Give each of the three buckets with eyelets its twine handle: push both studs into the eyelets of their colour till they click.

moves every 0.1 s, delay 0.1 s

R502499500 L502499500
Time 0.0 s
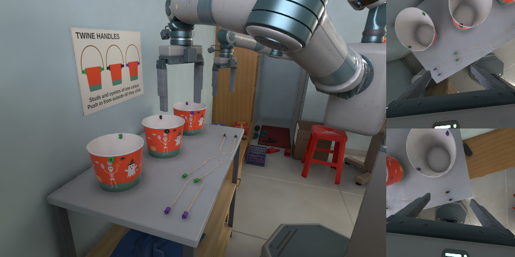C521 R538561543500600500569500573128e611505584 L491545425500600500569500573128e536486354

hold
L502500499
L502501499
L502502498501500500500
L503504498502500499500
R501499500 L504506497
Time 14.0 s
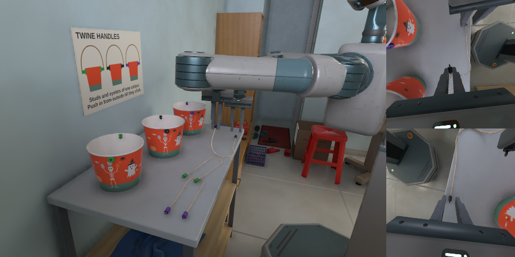C521 R555606528500600500403500525026e613524588 L525590497500600500597500475012e501517416

R502524501
R501522500500501501500
R501516500
R501510500
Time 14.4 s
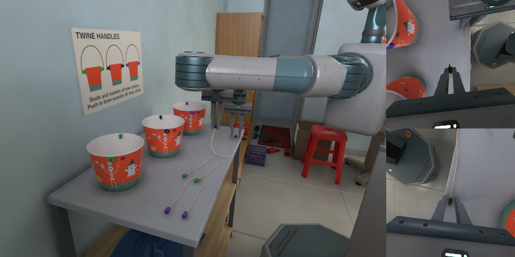C521 R555614528500600500403500525026e613529587 L525590497500600500597500475012e501517416

hold
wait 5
L502499501
hold
hold
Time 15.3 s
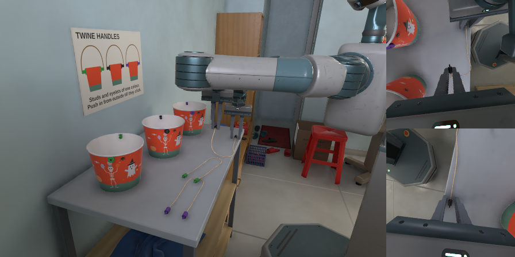C521 R555615528500600500403500526026e614530587 L526590497500600500597500475012e501517416

hold
R502500500500500500474
hold
hold
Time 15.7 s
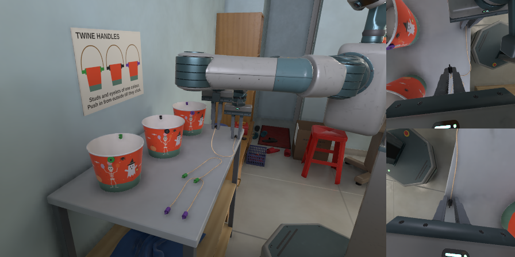C521 R555615528500600500403500526012e614530587 L526590497500600500597500475012e501517416

hold
R501500500
R501495500 L501498500
R502487501500498500500 L502498501
R505473504500494500500e503481504 L504496503e500495505
R509460508500488500500 L508493505500501500500
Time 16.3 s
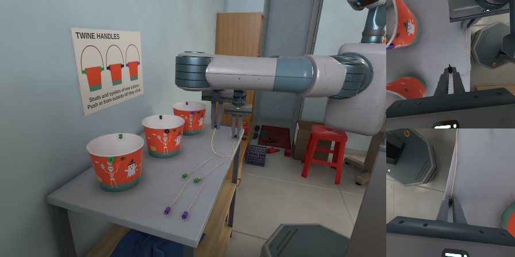C521 R555613528500600500403500525012e614527588 L526590497500600500597500475012e501516417

R514449514500478500500 L514488509500502500500
R519443520500469500500 L519483514
R524443527500460500500 L524480518500503500500
R529446532500455500500 L529480522500503500500
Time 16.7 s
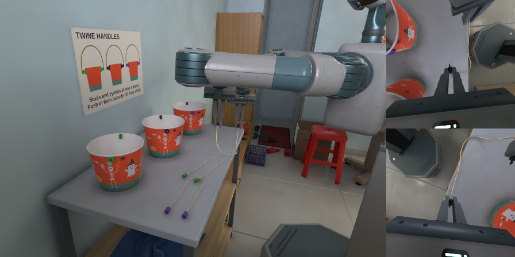C521 R559596533499600500400499498012e620515594 L530587501500600500596500473012e501513423

R534455537500452499500 L533481525500504500500
R538464541500451499500 L537483529500504500500
R543475546500451499500 L541486532500504500500e506489551
R546483550500451500500 L544489534500504500500e509490556
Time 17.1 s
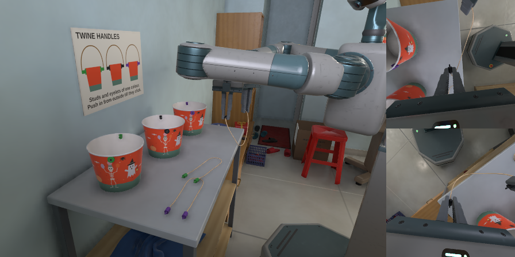C521 R569583544500600500412500452012e631510601 L539581508500600500595500469012e501511432

R548489553500451500500 L547491536500504500500e511490557
R548491554500451500500 L548491536500504500500
R548492554501451500500e565503523 L548492536500504500500
R548492553501451500500e568502520 L548492536500504499500
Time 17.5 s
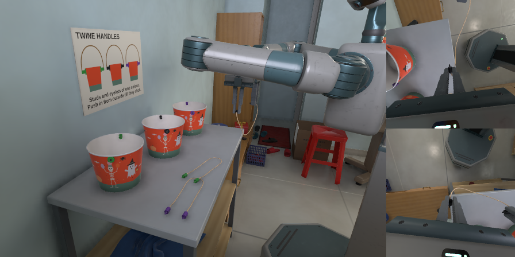C521 R584578561500600499452499412012e652509612 L553578520500600500594500465012e505507451

R548491553501451500500 L547491536500505499500
R548491553501451500500 L547491536501505499500
R548491553500451499500 L547491536501505500500
R548492552500451499500 L547492536501504500500
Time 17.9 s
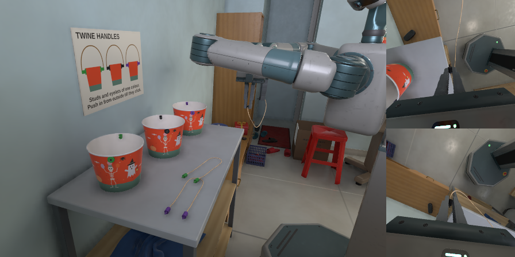C521 R599575580499600500506500400012e675510618 L569575533500600499592499460012e512504471

R548492553501451499500e562505501 L547492535501504500500e533493550
R547492552501451500500e560504498 L546492535501504500500
R544492548501455500500e554504496 L543492532501504500500
R539493541501460500500e545505495 L537493528501504500500
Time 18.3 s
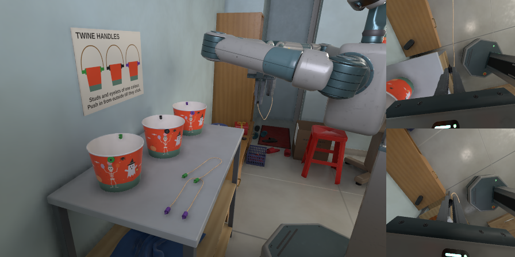C521 R615573598500600500559500419012e697512619 L585573545500600500590500456012e523502488

R529494531501469499500e531504496 L528494521
R520496521501478499500e519503497 L519496514500502499500
R510497511e509500498 L510497507
Re503499499
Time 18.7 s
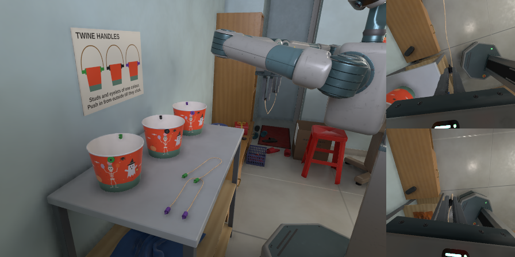C521 R626571610500600500586500448012e710513618 L595571554500600500588500452012e531500498

L501499499501500500500
hold
hold
hold
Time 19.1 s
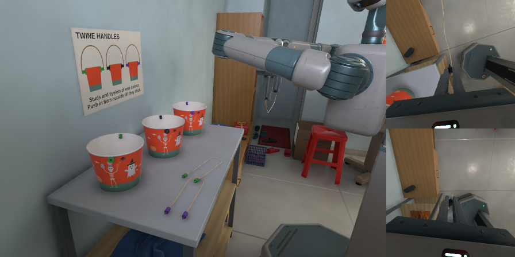C521 R627571611500600500588500452012e711513618 L596571555500600500588500452012e532501499

hold
hold
L499500497
R499498498
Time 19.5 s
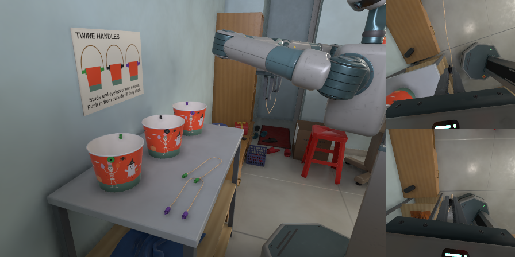C521 R627571612500600500588500452012e711513618 L596571555500600500588500452012e532501499

hold
hold
hold
hold
